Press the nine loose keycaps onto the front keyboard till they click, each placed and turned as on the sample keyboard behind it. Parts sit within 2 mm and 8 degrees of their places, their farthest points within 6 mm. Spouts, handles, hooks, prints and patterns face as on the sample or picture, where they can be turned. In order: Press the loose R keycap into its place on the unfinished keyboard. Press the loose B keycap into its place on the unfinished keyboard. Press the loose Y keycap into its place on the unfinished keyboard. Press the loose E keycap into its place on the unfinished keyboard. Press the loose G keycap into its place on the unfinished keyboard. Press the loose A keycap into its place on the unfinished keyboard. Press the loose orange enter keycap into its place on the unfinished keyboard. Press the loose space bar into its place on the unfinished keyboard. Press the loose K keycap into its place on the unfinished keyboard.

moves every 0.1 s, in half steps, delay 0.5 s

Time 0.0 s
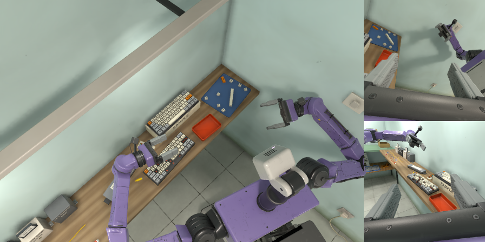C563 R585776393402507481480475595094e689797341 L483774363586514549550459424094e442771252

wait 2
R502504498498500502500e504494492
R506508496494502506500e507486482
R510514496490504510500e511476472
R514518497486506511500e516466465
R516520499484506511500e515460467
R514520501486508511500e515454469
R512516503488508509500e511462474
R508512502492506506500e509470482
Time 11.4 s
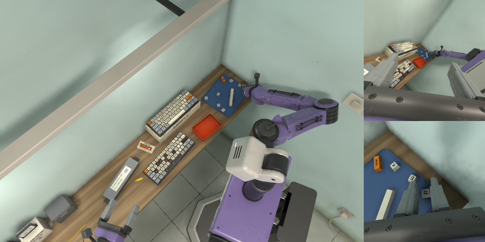C563 R586839475487568572598500518025e641754386 L445750298535514593587459473094e483747186

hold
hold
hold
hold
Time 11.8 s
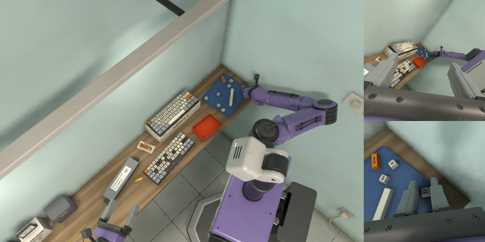C563 R586841475487568572598500518025e641755386 L445750298535514593587459473094e483747186

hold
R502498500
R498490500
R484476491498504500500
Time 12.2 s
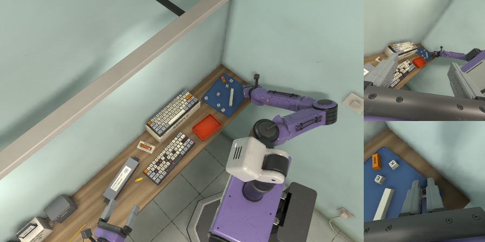C563 R585840475487568572598500518014e641755386 L445750298535514593587459473094e483747186

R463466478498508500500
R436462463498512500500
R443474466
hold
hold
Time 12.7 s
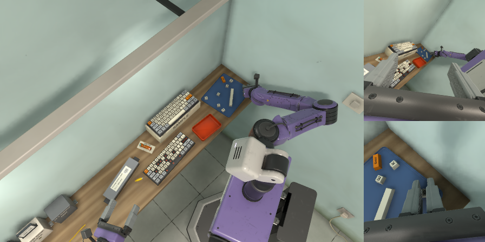C563 R585840475487568572598500518012e641755386 L445750298535514593587459473094e483747186

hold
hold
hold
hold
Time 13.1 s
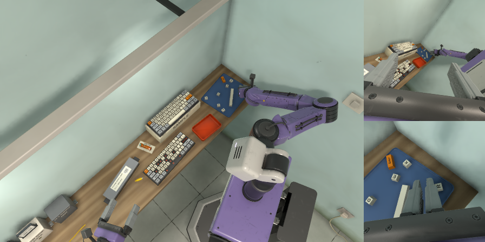C563 R578835470491569572599500513011e640753388 L445750298535514593587459473094e483747186

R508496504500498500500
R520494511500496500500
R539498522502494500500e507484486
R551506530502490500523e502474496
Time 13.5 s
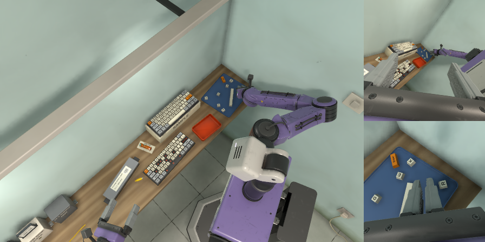C563 R576834470491569572599500512011e640753388 L445750298535514593587459473094e483747186

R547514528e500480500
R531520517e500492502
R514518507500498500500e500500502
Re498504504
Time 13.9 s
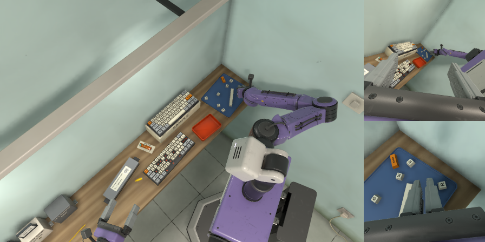C563 R577834470490569572599500513011e640753388 L445750298535514593587459473094e483747186

hold
hold
hold
hold
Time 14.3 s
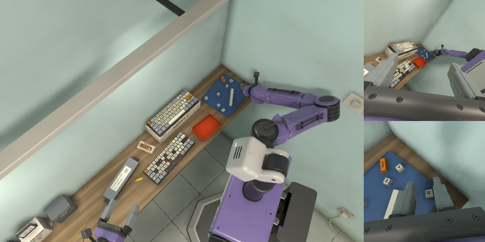C563 R585835475487568572598500517034e641750387 L445750298535514593587459473094e483746186

hold
R502506500500498500496
R502514502500498500491
R502520502
R500520502
R500516500
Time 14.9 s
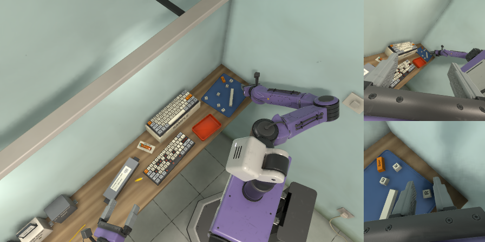C563 R585837475487568572598500518034e641750388 L445750298535514593587459473094e483746186

R500510500
R500504500
hold
hold
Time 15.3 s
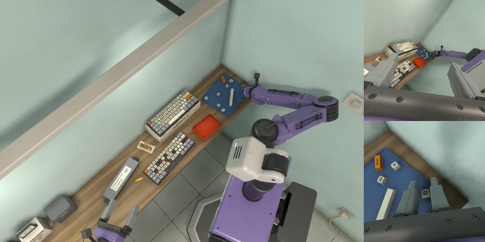C563 R585839475487568572598500518025e640751388 L445750298535514593587459473094e483746186

R500502500500500500486
hold
hold
hold
R498504500500500500496
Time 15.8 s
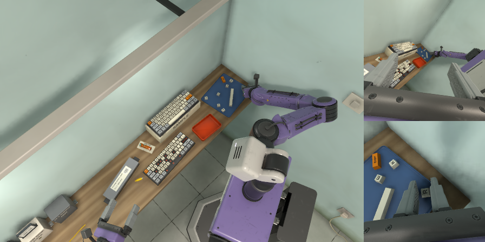C563 R585841475487568572598500518025e640753388 L445750298535514593587459473094e483746186

hold
hold
hold
R500504498498500500510
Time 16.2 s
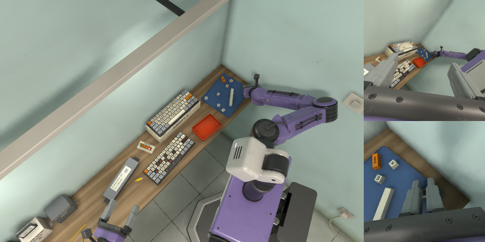C563 R586841475487568572598500518014e640753388 L445750298535514593587459473094e483746186

R500504498498500500509
hold
hold
hold
R500500500500500500489
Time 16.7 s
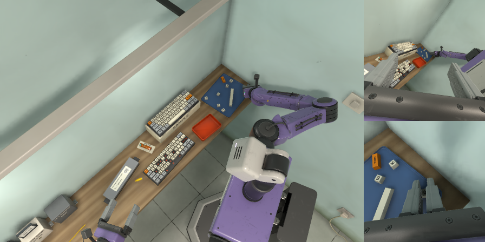C563 R586841475487568573598500518013e640753388 L445750298535514593587459473094e483746186

R500500500
hold
hold
R498496500
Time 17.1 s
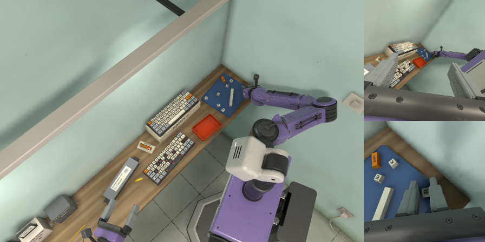C563 R585841475487568572598500518022e640753388 L445750298535514593587459473094e483746186

R496488498500500502500
R480474489500502502500
R461464478500506500500
R432460459498512500500
R408464444498518500500
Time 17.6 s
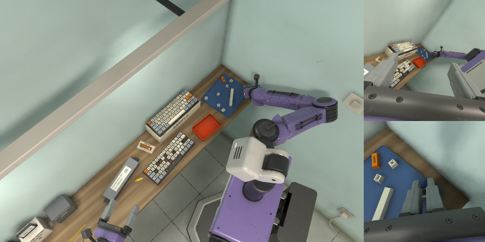C563 R586841475487568572598499518014e640753388 L445750298535514593587459473094e483746186

R391470433498520500500
R385476427498522500500e454512582
R383480425498522500500
R385484423496524500500
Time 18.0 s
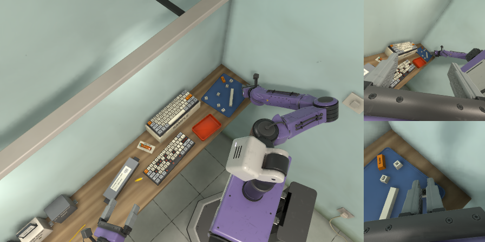C563 R583837473487568572599500517014e641751388 L445750298535514593587459473094e483746186

R385488419496524500500
R387492417498524500500
R389494415498522500500
R392496413498522498500
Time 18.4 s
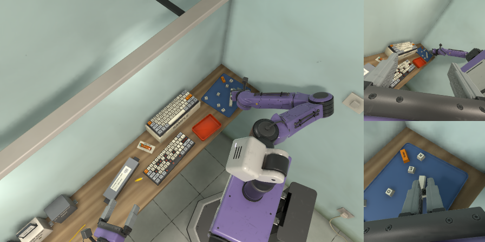C563 R567832463495569572600500507014e637753395 L445750298535514593587459473094e483746186

R392496411498524498500
R392496411500524498500e289478561
R392498409500524500500
R394500405500522500500
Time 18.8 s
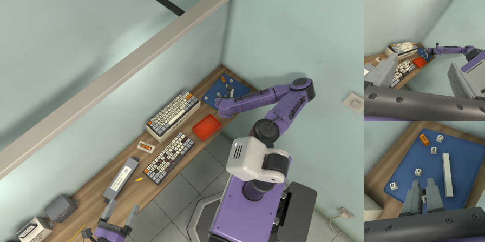C563 R547830450504570571600501493014e620754415 L445750298535514593587459473094e483746186

R396500402498522500500
R398500400498522500500
R398500398498522500500
R400500396500522500500
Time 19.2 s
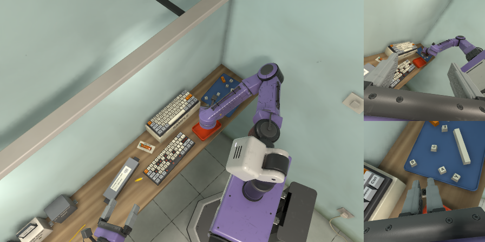C563 R529829435514570570598500480014e587751431 L445750298535514593587459473094e483747186

R400500394500522500500
R404502392500522500500
R406502392500522500500
R408502392500522502500
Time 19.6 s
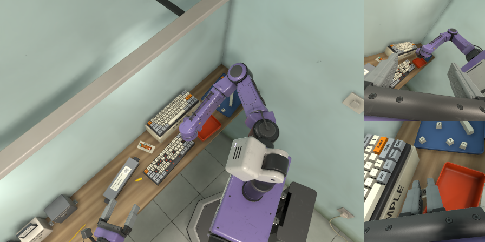C563 R512829419524570567594500467014e555751430 L445750298535514593587459473094e483747186

R409504390502522500500
R411504390502522500500e409514382
R414506392502520500500
R420506399500518500500
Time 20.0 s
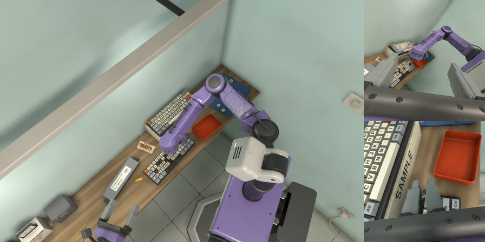C563 R495829402533570564589500455014e532754419 L445750298535514593587459473094e483747186

R437508419500514500500
R456508444500510500500
R477506471
R490504490500502502500
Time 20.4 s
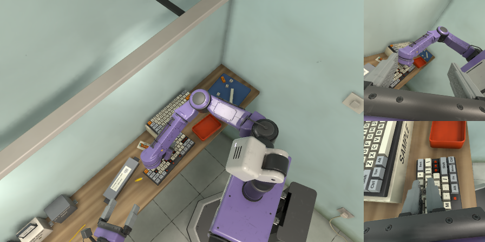C563 R480830383541569560582500443014e514758401 L445750298535514593587459473094e483747186

hold
hold
hold
hold
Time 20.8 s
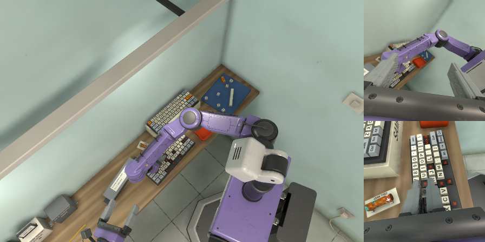C563 R468831368548568556576499435014e505761382 L445750298535514593587459473094e483747186

R500506502
R500512504
R500518506
R498518506
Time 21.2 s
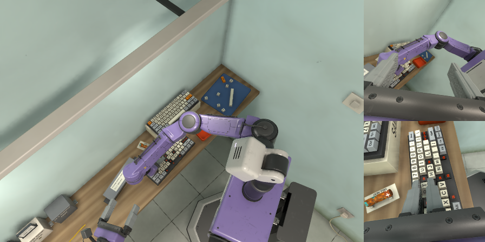C563 R467831366548568555576500435014e505761380 L445750298535514593587459473094e483747186

R498518504
R500516502
R500512500
hold
hold
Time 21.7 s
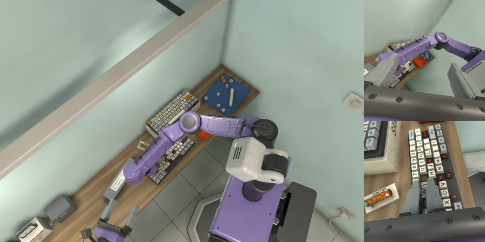C563 R467833367548568555576500435014e505762380 L445750298535514593587459473094e483747186

R500502500500500500506
hold
hold
hold
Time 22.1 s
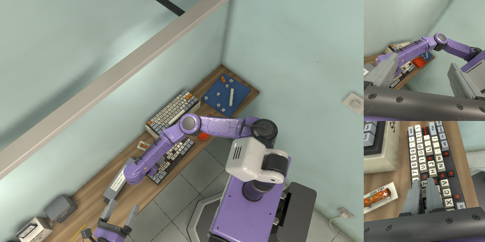C563 R467836367548568555576500435014e505764379 L445750298535514593587459473094e483747186

hold
R502488500
R502478500500498500500
R500476500498488502500
